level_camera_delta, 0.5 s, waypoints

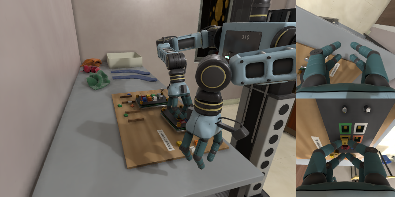R 136 342 625, 12 93 -34, 94 0 35, 11, tips 19 -15 131, 19 12 131, -19 7 131, -19 -6 131. L 133 311 349, 0 100 1, -77 0 -64, 21, tips 18 19 131, 19 -19 131, -19 -19 131, -19 19 131. Base. Camera 403, 0 39 92, 100 0 0

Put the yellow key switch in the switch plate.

R501503500500500500489t500502500i500495498m500497499r500503499 L500500500500500500501i500500500m500500500r500500500 B500500500
